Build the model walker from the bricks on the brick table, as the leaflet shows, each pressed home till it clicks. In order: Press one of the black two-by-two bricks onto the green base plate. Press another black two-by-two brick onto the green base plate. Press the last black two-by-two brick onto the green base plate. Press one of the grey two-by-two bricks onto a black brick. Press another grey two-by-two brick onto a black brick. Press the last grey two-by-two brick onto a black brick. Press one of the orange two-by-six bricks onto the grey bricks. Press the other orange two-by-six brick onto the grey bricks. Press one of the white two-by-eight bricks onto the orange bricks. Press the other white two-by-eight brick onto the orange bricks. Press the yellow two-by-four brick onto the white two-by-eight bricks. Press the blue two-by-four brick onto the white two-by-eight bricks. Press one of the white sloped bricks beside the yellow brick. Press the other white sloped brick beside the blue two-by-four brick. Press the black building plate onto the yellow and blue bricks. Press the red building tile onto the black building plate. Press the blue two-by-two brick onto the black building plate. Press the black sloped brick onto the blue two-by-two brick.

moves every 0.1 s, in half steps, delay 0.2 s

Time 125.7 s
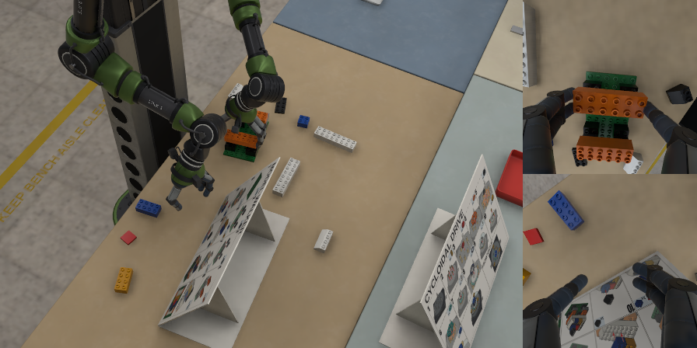C555 R468853481500600500578500563063t500460645i512540646m488540646e409770531 L500865542501600499404501529089t500553645i512447647m488447646e498774614

L499472502t500502500i500498500m500498500
L499462502t500503500i500497500m500497500
L500460500t500503500i500496500m500496500
L499472502t500509500i500492500m500493500
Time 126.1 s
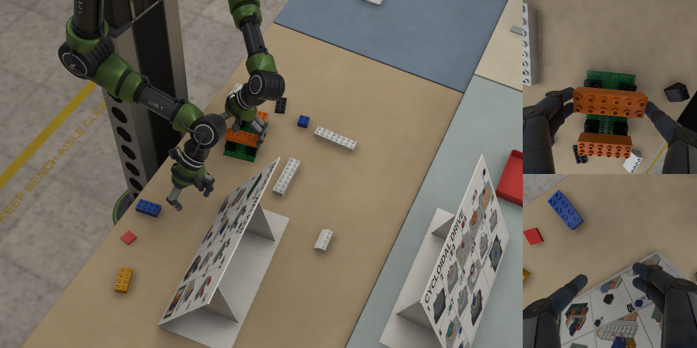C555 R468853481500600500578500563063t500460645i512540646m488540646e409770531 L500863543501600499404501530094t500556645i512444647m488444646e497774615

Lt500507500i500495500m500495500
hold
L499498502
hold
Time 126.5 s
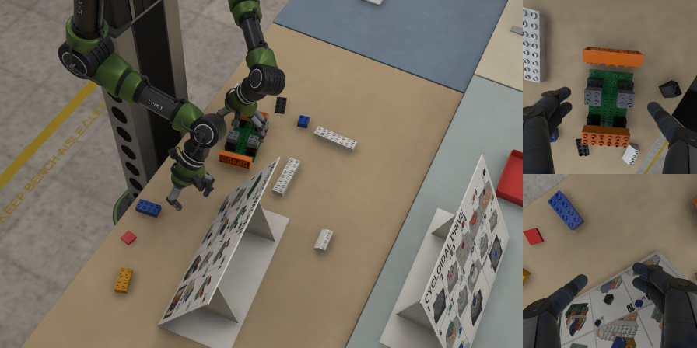C555 R468853481500600500578500563063t500460645i512540646m488540646e409770531 L500858543501600499404501529107t500563645i512438647m488438646e497774617

hold
L502502513502482501500t500495501i500503500m500504501
L507504523502468501500t500487501i500511500m500513501
L507506523502468501500t500487500i500511500m500513500
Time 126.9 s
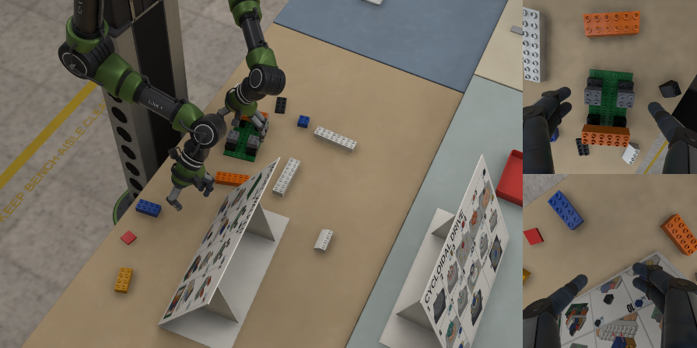C555 R468853481500600500578500563063t500460645i512540646m488540646e409770531 L500858543501600499404501529108t500563645i512438647m488438646e497774617

Lt500489500i500511500m500511500
L500508506t500489500i500511500m500511500
L499512502t500495500i500511500m500510500
L500518500t500495500i500505500m500505500
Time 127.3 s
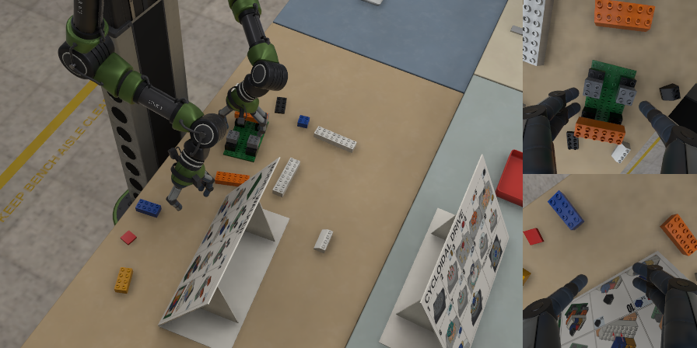C555 R468853481500600500578500563063t500460645i512540646m488540646e409770531 L501859546500600500401500515080t500549646i512450647m488452647e495774621

L500520500t500496500i500505500m500504500
L500520500t500496500i500502500
L499518502t500488498i500509499m500509499
L499512502t500496500i500503500m500503500
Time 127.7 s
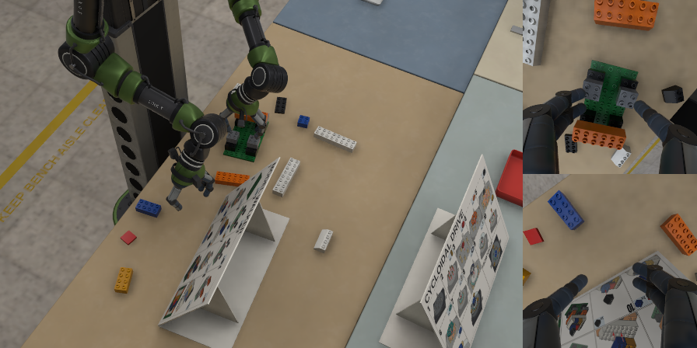C555 R468853481500600500578500563063t500460645i512540646m488540646e409770531 L501862546500600500401500514066t500542646i512459647m488460647e496774620

L499506502t500501500i500499500m500499500
L500492500t500505501i500497500
L500478500
L500468500
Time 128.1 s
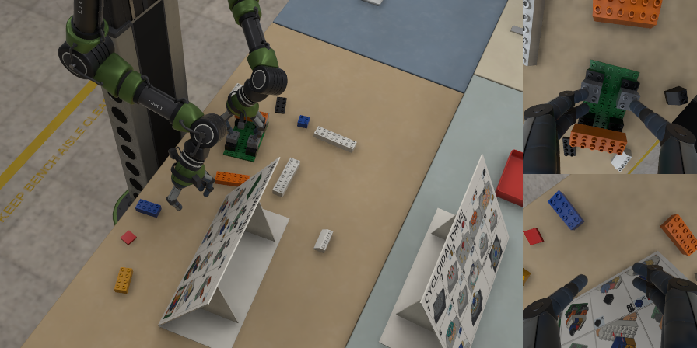C555 R468853481500600500578500563063t500460645i512540646m488540646e409770531 L501864546500600500401500514058t500538645i512462647m488463647e496774619

L499466502
L499474502
hold
hold
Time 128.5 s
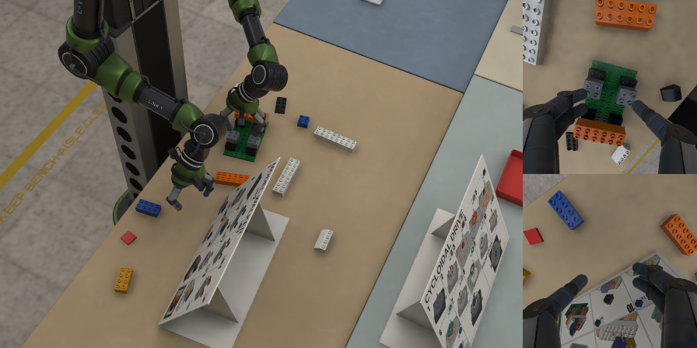C555 R468853481500600500578500563063t500460645i512540646m488540646e409770531 L501859546500600500401500514062t500540646i512461646m488461647e495774621

hold
hold
R488492485499510502500 L498482499498508499500t500508500i500492500m500491500
R476482466499520502500 L497468497497518497500t500517500i500484500m500483500
R459470440499534504500 L497472490494540494500t500524500i500477500m500476500
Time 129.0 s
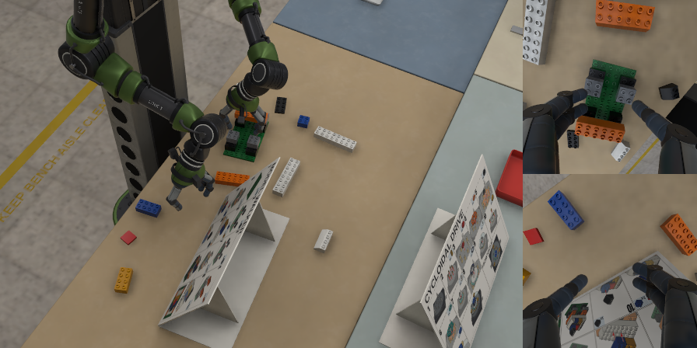C555 R468853481500600500578500563063t500460645i512540646m488540646e409770531 L501858546500600500401500514062t500540646i512460646m488461647e495773621

R449462421499544504500 L495486484490564492500t500520500i500480500m500480500
R441456412499550502500 L493498477488586492500
R440456410499550502500 L491502470486600491500t500504499
R445460420500544500500 L490504467487606489500
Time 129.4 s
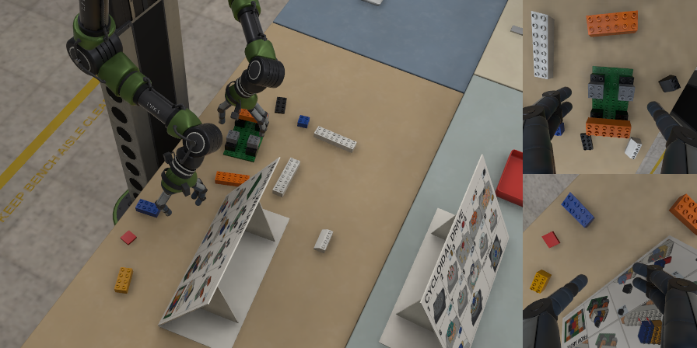C555 R461849472499600500588501548063t500460645i512540646m488540646e413771534 L501854544503600495407505537111t500565646i512437647m488437647e496774621

R453466433498536499500 L490504463489608490500
R464474452499526497500 L490506463491608490500
R474482466498518499500 L490506461491608490500
R483490481 L490508461492610491500
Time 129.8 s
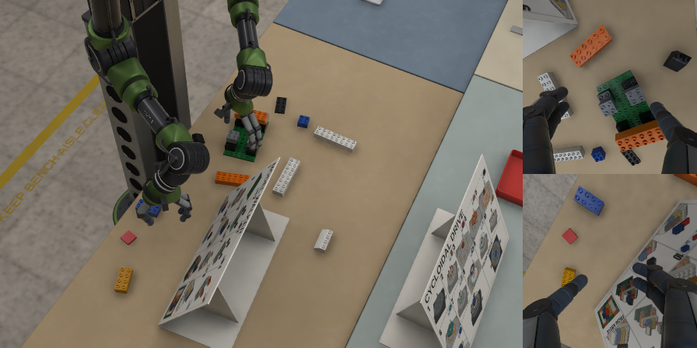C555 R453843459500600500597500525063t500460645i512540646m488540646e423772534 L500855538503599486444514582115t500567645i512434647m488434647e499774615

R492494491 L488508460495610490500
L488508460499610489500
L488508460501610490500
L489508458501610490500
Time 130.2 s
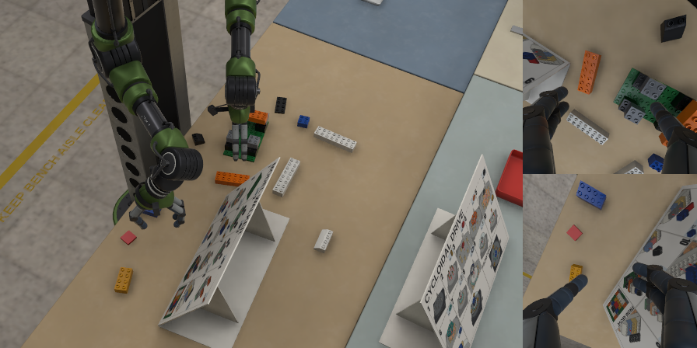C555 R451841455500600500598500519063t500460645i512540646m488540646e425773533 L498856531498598481503519598115t500567645i512434647m488434647e500775608

L488508460504610489500
L488508460504610489500
L488510462505610487500
L490512463506608487500
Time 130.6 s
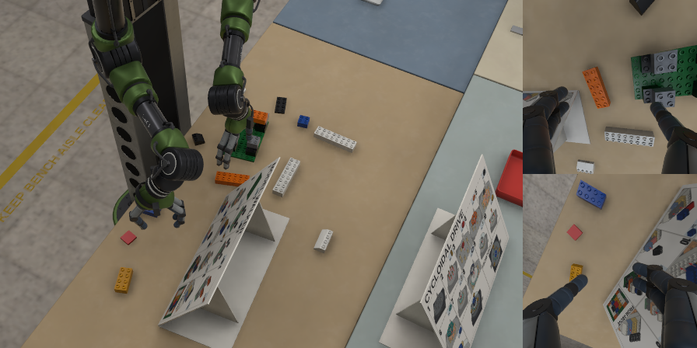C555 R451841455500600500598500519063t500460645i512540646m488540646e426773533 L497858524493599486560516578115t500567645i512434647m488434647e499775601

L490512467507606486500
L491508470507600486500
L491506476507590486500
L492512480506574487500
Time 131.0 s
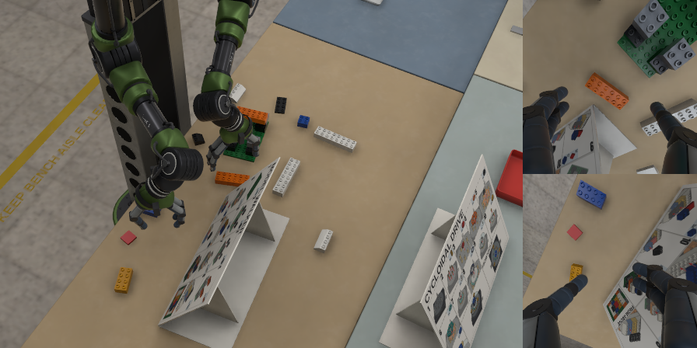C555 R451841455500600500598500519063t500460645i512540646m488540646e426773533 L495860518493600494595508530115t500567645i512434647m488434647e498774596

L494520487506558489500
L496528492503538492500
L499528497
L499522502
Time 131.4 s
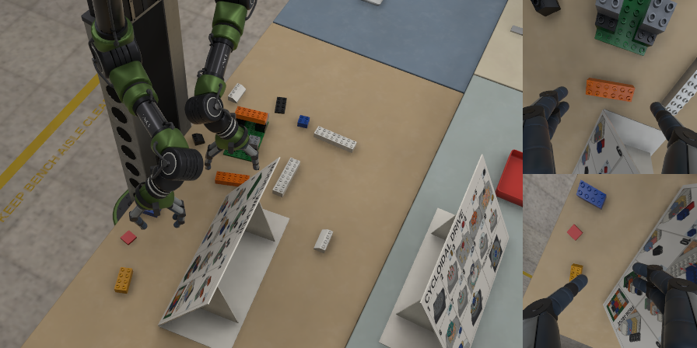C555 R451841455500600500598500519063t500460645i512540646m488540646e426773533 L494862515499600500599501489115t500567645i512434647m488434647e497774594

L499512502500500500500
hold
hold
L499498502
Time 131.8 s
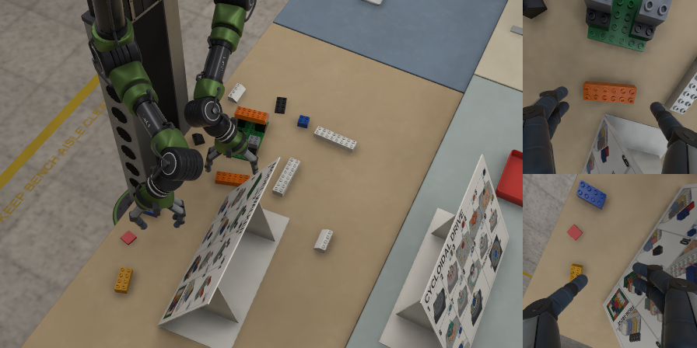C555 R451841455500600500598500519063t500460645i512540646m488540646e426773533 L494866514500600500599500483115t500567645i512434647m488434647e496774593

hold
L499508502
L499526502498500499500
L499542502
L501550504
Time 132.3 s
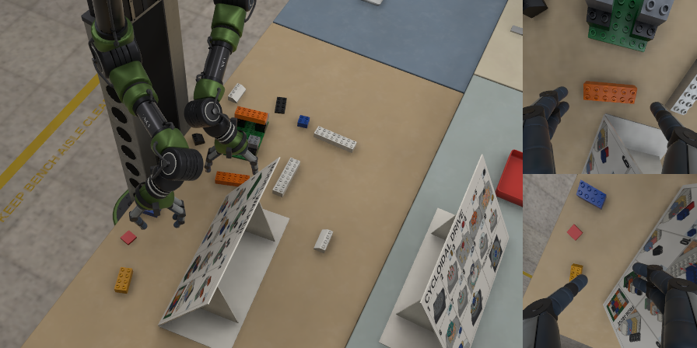C555 R451841455500600500598500519063t500460645i512540646m488540646e426773533 L494866514500600500599500484115t500567645i512434647m488434647e496774593

L501546504
L499536502
L499524502
hold
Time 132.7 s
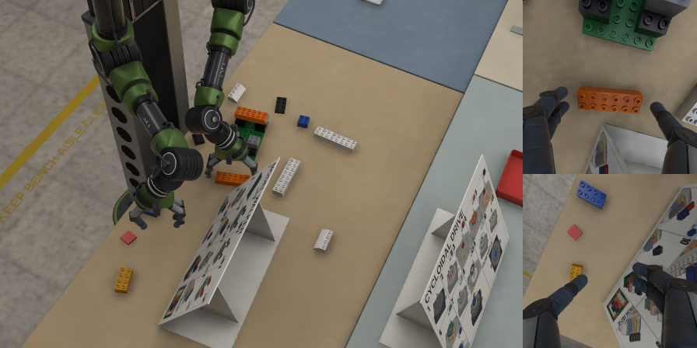C555 R451841455500600500598500519063t500460645i512540646m488540646e426773533 L494874515500600500599500484115t500567645i512434647m488434647e495773589

hold
hold
hold
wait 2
L501500503
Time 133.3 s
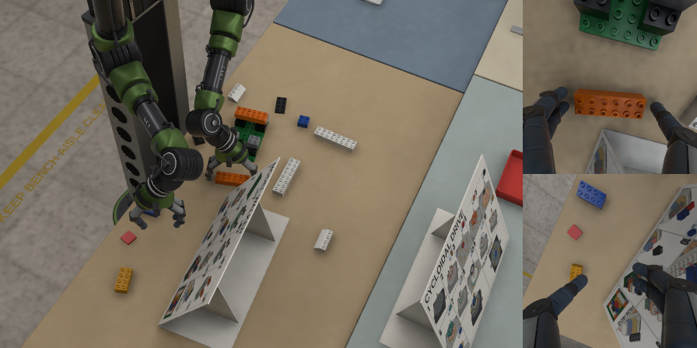C555 R451841455500600500598500519063t500460645i512540646m488540646e426773533 L494876515500600500599500484115t500567645i512434647m488434647e495773587

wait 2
Lt500491500i500508499m500507499
L499500502t500487500i500511499m500511499
Lt500488500i500511500m500511500
Lt500488500i500513500m500512500
L499500502t500492500i500513500m500512500
L499496502i500506501m500505501
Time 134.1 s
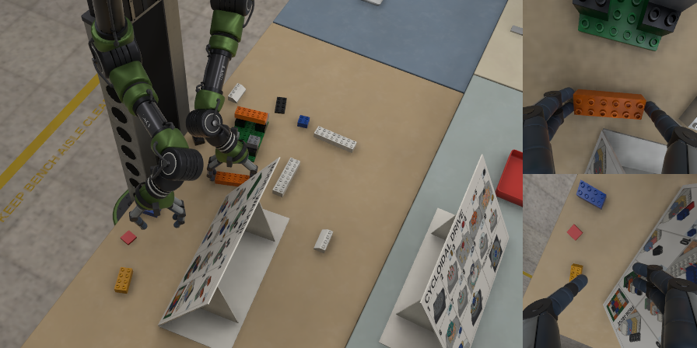C555 R451841455500600500598500519063t500460645i512540646m488540646e426773533 L494877515500600500599500484094t500556645i512444646m488444646e495773587

L499478502t500477500i500515501m500514501
L501456504t500463496i500525500m500524500
L505438527501502498500t500461494i500530498m500529498
L515428556501506498500t500461493i500532497m500532497
